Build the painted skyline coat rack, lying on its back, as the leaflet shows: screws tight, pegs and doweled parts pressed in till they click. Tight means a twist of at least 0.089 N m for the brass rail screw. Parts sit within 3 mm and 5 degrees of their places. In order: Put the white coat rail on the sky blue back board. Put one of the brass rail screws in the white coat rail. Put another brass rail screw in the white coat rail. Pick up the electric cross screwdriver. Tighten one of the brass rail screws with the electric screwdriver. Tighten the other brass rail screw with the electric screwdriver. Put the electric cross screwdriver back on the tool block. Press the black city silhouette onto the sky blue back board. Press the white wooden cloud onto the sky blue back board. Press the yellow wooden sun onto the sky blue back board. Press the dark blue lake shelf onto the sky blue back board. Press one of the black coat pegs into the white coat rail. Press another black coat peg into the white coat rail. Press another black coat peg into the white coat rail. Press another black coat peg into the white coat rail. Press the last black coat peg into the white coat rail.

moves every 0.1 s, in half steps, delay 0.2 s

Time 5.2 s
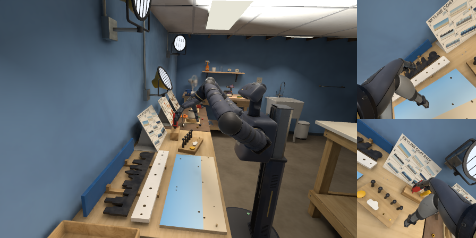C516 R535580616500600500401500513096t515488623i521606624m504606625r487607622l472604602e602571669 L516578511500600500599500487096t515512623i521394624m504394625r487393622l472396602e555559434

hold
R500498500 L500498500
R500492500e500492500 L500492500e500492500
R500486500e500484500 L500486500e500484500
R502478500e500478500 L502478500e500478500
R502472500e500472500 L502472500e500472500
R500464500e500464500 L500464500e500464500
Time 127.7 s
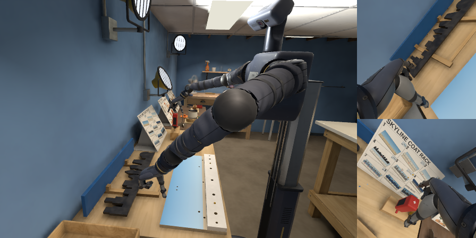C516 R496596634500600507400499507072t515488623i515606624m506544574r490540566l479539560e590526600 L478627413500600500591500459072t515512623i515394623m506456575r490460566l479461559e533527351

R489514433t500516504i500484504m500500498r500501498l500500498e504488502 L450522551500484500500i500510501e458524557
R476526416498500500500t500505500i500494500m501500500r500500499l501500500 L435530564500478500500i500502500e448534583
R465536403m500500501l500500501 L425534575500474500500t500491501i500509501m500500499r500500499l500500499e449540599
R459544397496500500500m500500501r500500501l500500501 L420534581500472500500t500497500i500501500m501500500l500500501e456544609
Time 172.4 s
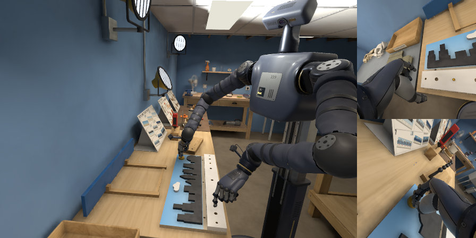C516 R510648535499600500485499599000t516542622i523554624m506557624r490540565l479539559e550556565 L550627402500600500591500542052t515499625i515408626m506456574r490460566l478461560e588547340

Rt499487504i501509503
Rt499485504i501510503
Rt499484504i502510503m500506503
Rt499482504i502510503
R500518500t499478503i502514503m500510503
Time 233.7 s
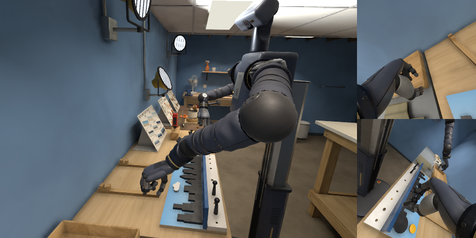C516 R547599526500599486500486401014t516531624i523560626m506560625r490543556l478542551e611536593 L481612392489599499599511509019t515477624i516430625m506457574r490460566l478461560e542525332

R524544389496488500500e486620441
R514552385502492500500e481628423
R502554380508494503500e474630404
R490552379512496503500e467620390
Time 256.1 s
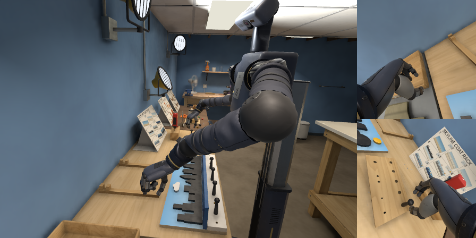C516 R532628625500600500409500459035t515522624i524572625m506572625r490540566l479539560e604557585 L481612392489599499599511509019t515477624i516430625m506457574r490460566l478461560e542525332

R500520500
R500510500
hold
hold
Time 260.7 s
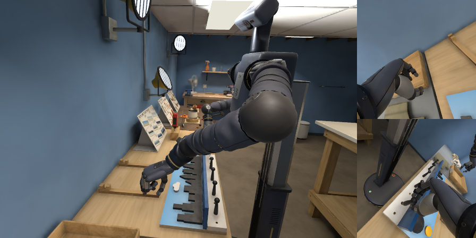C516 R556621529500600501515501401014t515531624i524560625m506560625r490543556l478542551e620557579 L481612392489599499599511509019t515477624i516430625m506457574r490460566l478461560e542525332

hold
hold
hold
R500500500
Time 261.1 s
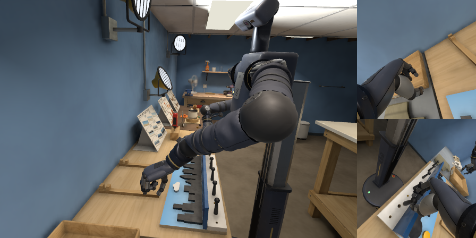C516 R555622527500600500516500401014t515531624i524560625m506560625r490543556l478542551e619558578 L481612392489599499599511509019t515477624i516430625m506457574r490460566l478461560e542525332

hold
hold
R506514506500500502500
R511528511500500504500
R511530509
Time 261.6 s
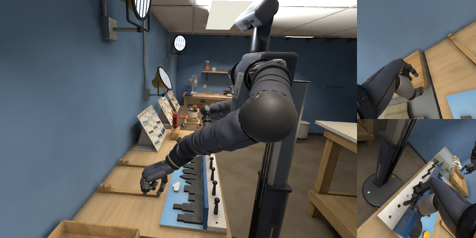C516 R555622527500600500516500401014t515531624i524560625m506560625r490543556l478542551e620557578 L481612392489599499599511509019t515477624i516430625m506457574r490460566l478461560e542525332

R506524504
R502518502
R500514500
R500510500
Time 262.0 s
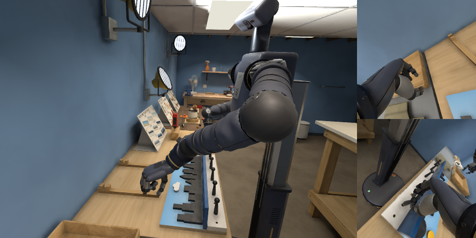C516 R557628529498600500515500401014t515531624i524560625m506560625r490543556l478542551e621558577 L481612392489599499599511509019t515477624i516430625m506457574r490460566l478461560e542525332

hold
hold
R500492502e502500498
R498476498e502496502
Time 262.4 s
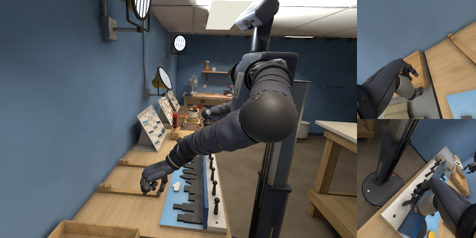C516 R557629529498600500515500401014t515531624i524559625m506559624r490543556l478542551e621558577 L481612391489599499599511509019t515477624i516430625m506457574r490460566l478461560e542525332

R493470489e496498504
R489474485
R493484489
R496492496
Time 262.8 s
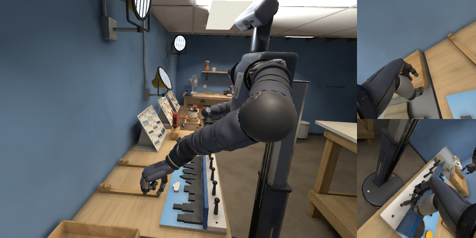C516 R556624527498600500515500401014t515531624i524560625m506559624r490543556l478542551e620558577 L481612392489599499599511509019t515477624i516430625m506457574r490460566l478461560e542525332

hold
hold
hold
hold
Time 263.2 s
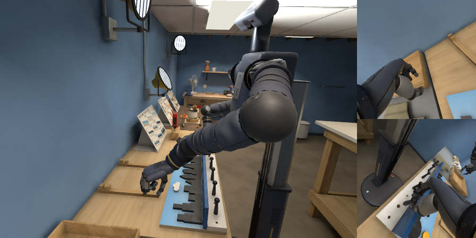C516 R555622526498600500516500401014t515531624i524560625m506559624r490543556l478542551e620558577 L481612392489599499599511509019t515477624i516430625m506457574r490460566l478461560e542525332

hold
R506512506502500500500
R511524515504500500500
R511526513
R508524507
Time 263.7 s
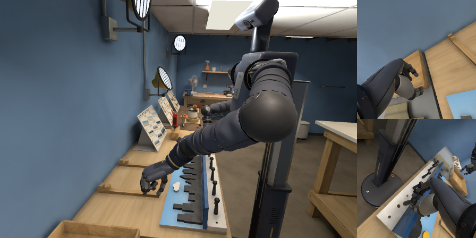C516 R556624527498600501515501401014t515531624i524560625m506559624r490543556l478542551e621558577 L481612391489599499599511509019t515477624i516430625m506457574r490460566l478461560e542525332

R502520502
R500514500
hold
R500504502
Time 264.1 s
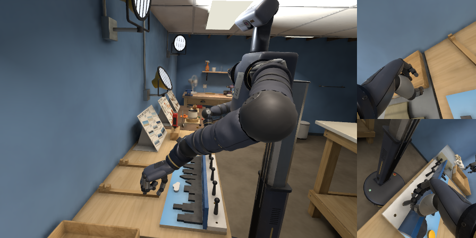C516 R557629529498600502516502401014t515531624i524560625m506559624r490543556l478542551e621558576 L481612392489599499599511509019t515477624i516430625m506457574r490460566l478461560e542525332

hold
hold
R500508502t501521493i498492497m499490496
R500514500t502531487i497486495m499485493r500500501
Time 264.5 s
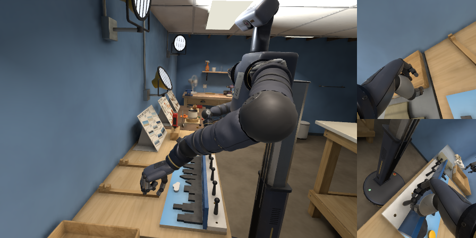C516 R557629529498600502515502401014t515531624i524560625m506559624r490543556l478542551e621558576 L481612391489599499599511509019t515477624i516430625m506457574r490460566l478461560e542525332

R500518500t503533485i497485494m499484492
R502520502t504534485i498484494
R502522502r500500499
R502522504i497484494
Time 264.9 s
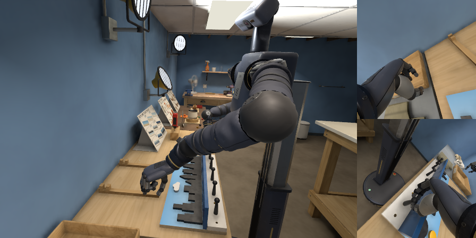C516 R557631528498600502515502401013t515532624i523560625m506559624r490543556l478542551e621559576 L481612391489599499599511509019t515477624i516430625m506457574r490460566l478461560e542525332

hold
hold
hold
R500508502t502517494i499491497m500492497
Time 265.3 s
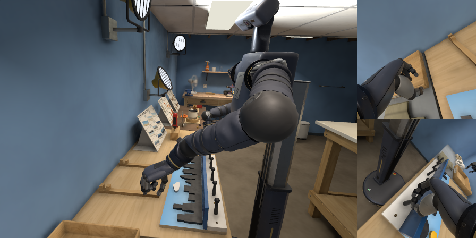C516 R557632529498600502516502401012t515532624i524559625m505559624r490543556l478542551e621559576 L481612391489599499599511509019t515477624i516430625m506457574r490460566l478461560e542525332

R500502500t501500500i501500500m500499500
R500502500500500498500t500499500i500501500m500501500
R500500500t500498500i499503500m500503500
R500488500t500498500i499504500m500504500
R500474500t500493500i500509500m500509500r500499502l500499501
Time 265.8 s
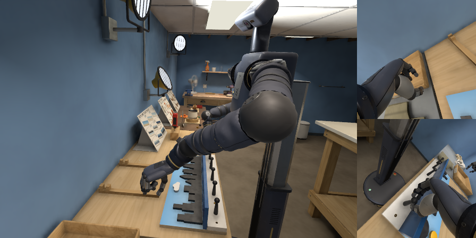C516 R557632529499600502516502401017t515529624i524561625m505561625r490543556l478542551e620560576 L481612392489599499599511509019t515477624i516430625m506457574r490460566l478461560e542525332

R500470500t500492500i500509500m500509500r500497503l501497503e506490504
R502474500t500494500r500499505l500499504
R500486498t500498500m501503500r500499503l500499503
R500496500r500501505l500501504
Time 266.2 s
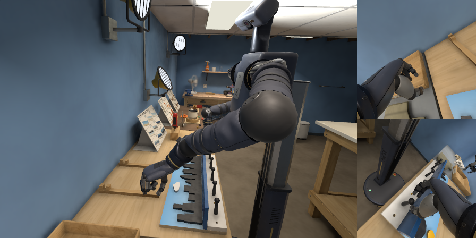C516 R557626529499600502516502401034t515522624i524571625m505571625r490541559l478540553e621558577 L481612391489599499599511509019t515477624i516430625m506457574r490460566l478461560e542525332

Rr500499505l501499505
Rr500499505
hold
hold
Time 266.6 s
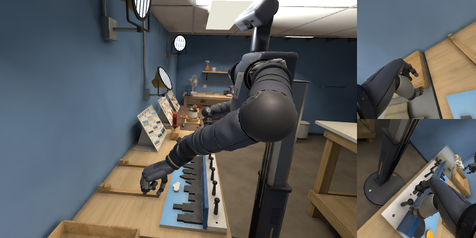C516 R557625529499600502516502401035t515522624i524571625m506572625r490540565l479539559e621557577 L481612392489599499599511509019t515477624i516430625m506457574r490460566l478461560e542525332

R492484501
R484466501
R476446502
R472432504
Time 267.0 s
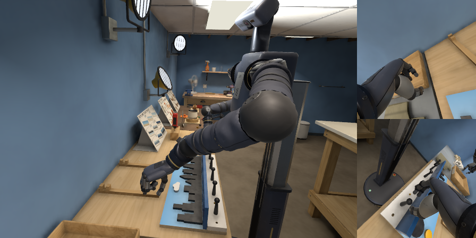C516 R555622529498600502516502401035t515522624i524571625m506572625r490540566l479539559e620557578 L481612392489599499599511509019t515477624i516430625m506457574r490460566l478461560e542525332

R470430504
R472436502
R478452502e477500510
R486470501
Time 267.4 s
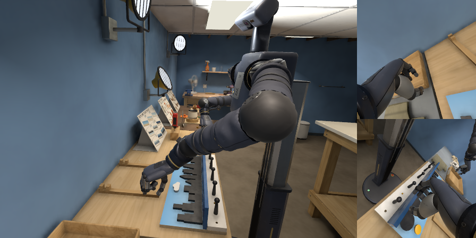C516 R549607529499600502516502401035t515522624i524571625m506572625r490540566l479539559e614554584 L481612392489599499599511509019t515477624i516430625m506457574r490460566l478461560e542525332

R494484500
hold
hold
hold
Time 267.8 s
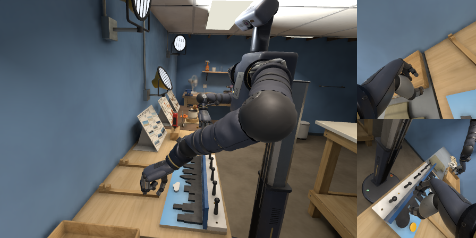C516 R547603529499600502516502401035t515522624i524571625m506572625r490540566l479539559e611554584 L481612392489599499599511509019t515477624i516430625m506457574r490460566l478461560e542525332

hold
hold
hold
R500500500
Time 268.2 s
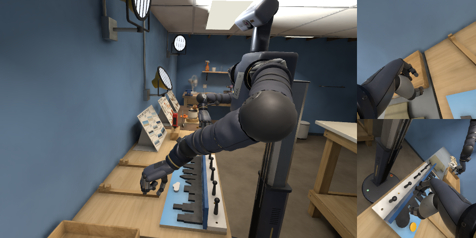C516 R547603530499600502516502401035t515522624i524571625m506572625r490540566l479539559e612554584 L481612392489599499599511509019t515477624i516430625m506457574r490460566l478461560e542525332

hold
hold
hold
hold
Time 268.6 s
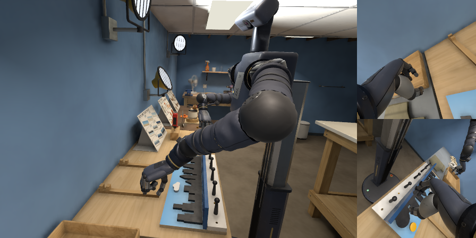C516 R547603530499600502516502401035t515522624i524571625m506572625r490540566l479539559e611554584 L481612392489599499599511509019t515477624i516430625m506457574r490460566l478461560e542525332

done
